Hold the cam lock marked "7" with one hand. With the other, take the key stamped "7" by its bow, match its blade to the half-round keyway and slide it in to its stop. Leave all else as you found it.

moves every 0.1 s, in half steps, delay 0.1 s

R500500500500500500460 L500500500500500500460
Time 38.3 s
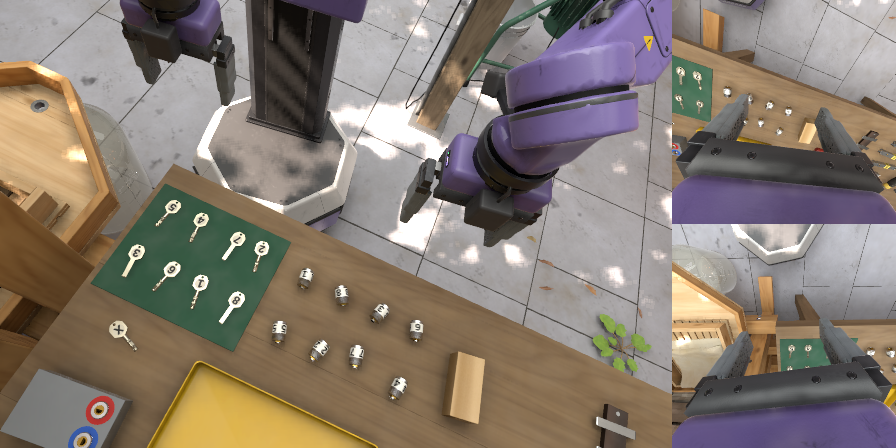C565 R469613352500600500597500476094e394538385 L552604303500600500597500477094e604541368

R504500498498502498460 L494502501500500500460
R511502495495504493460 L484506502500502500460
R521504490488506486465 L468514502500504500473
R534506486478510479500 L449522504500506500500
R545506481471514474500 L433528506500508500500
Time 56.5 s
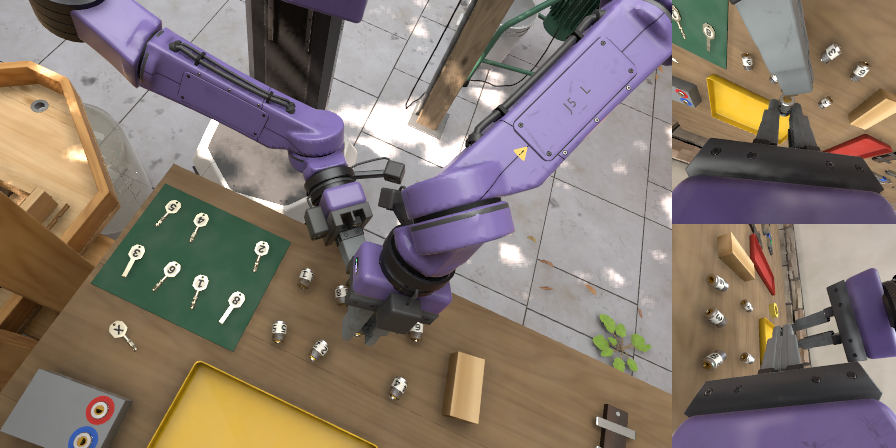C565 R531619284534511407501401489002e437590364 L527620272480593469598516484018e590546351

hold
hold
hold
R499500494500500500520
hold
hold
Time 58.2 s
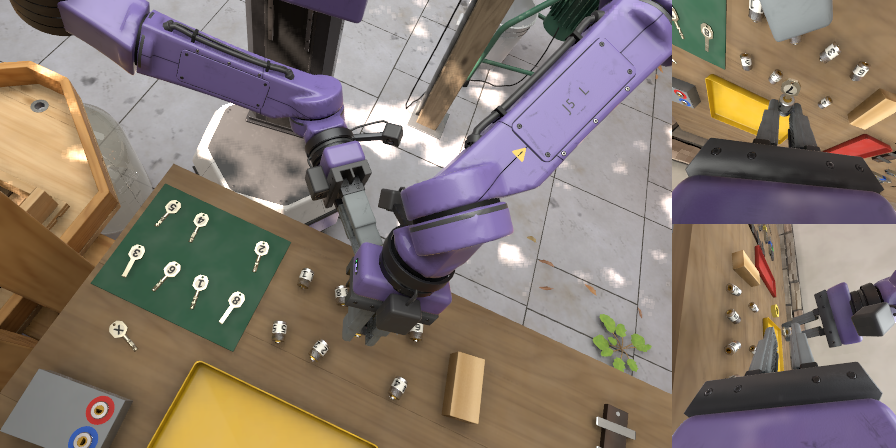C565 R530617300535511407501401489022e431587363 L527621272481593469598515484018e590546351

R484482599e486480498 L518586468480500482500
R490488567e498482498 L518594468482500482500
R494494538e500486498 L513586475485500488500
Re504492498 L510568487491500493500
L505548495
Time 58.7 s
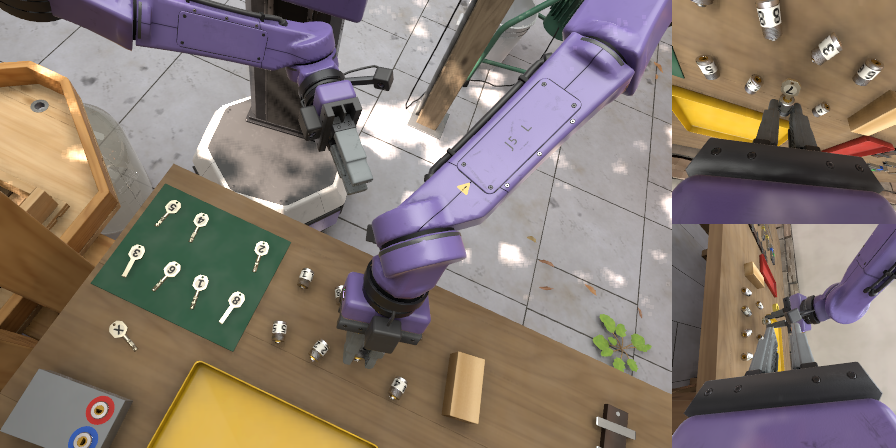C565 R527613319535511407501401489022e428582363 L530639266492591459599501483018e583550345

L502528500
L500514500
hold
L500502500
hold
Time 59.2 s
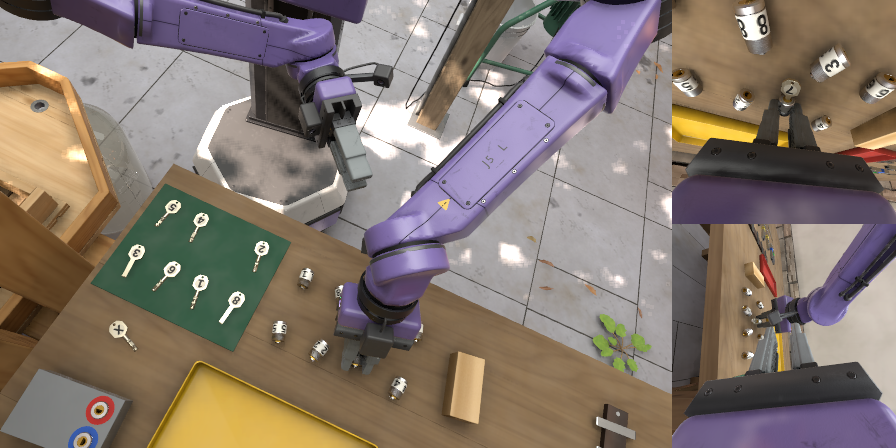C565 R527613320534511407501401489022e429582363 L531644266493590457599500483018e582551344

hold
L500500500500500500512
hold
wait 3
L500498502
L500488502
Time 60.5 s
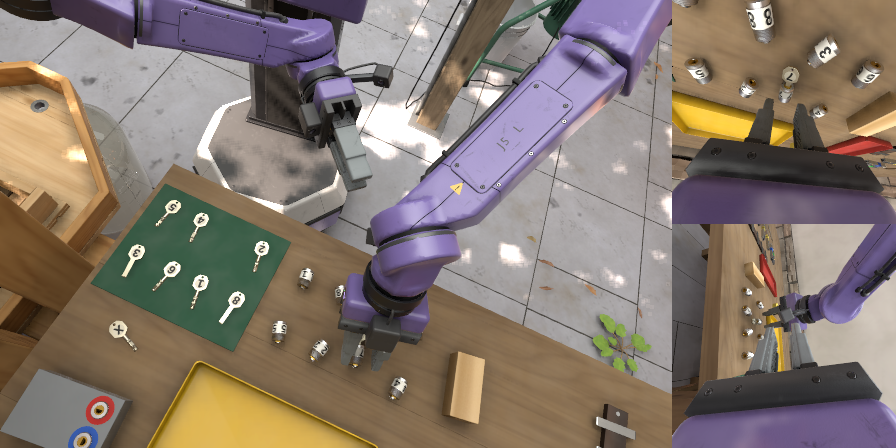C565 R527613320534511407501401489022e429582363 L531634268492590457599500483030e585546348

L508420533e536472536
L505436527e527478529
L504458519
hold
hold
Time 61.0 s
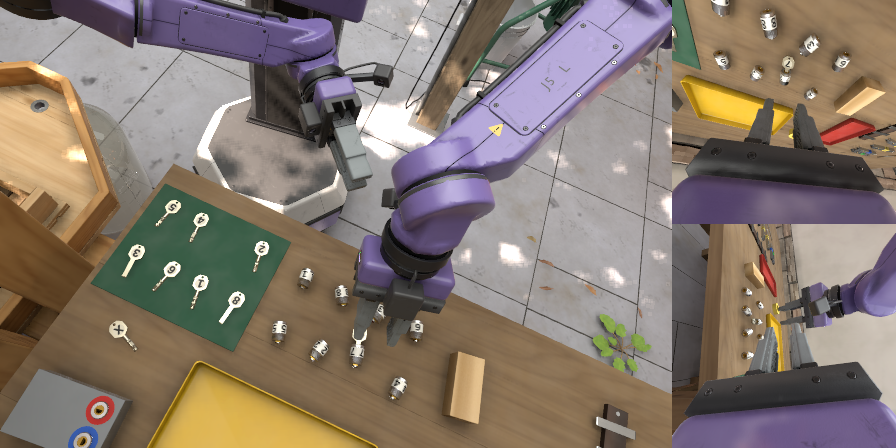C565 R527613320534511407501401489022e429582363 L533622273492590457599500483030e590542353

hold
hold
hold
hold
hold
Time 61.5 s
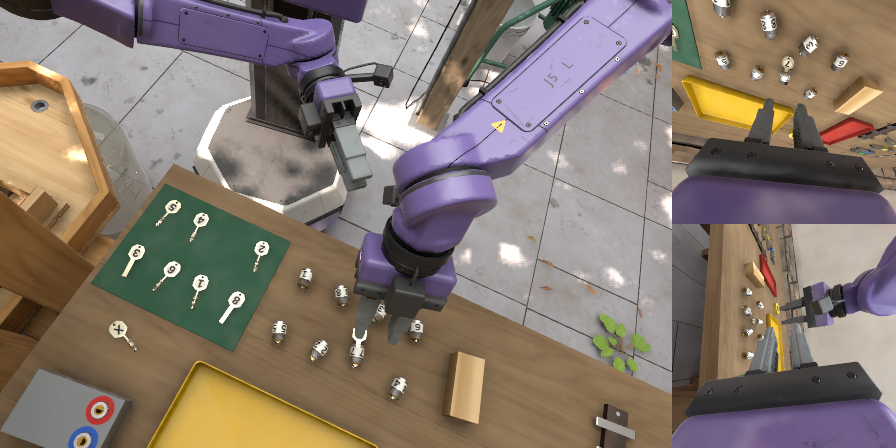C565 R527613320534511407501401489022e429582363 L533621273492590457599500483030e591542354

hold
hold
hold
hold
hold
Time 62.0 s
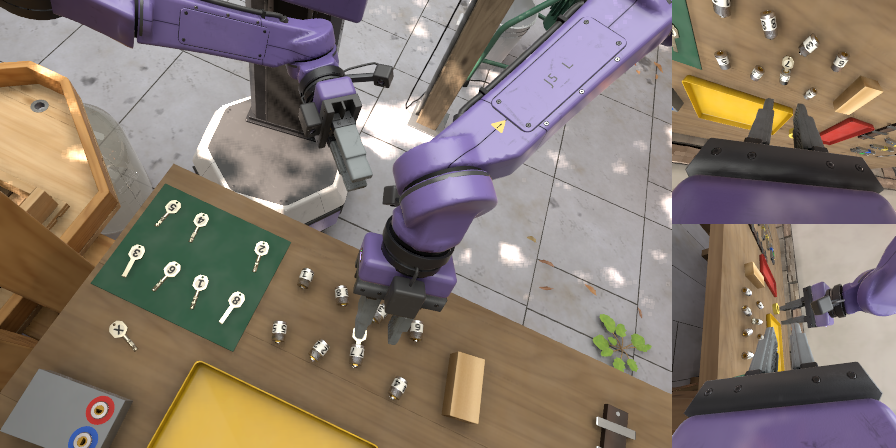C565 R527613320534511407501401489022e429582363 L533621273492590457599500483030e591542354

done
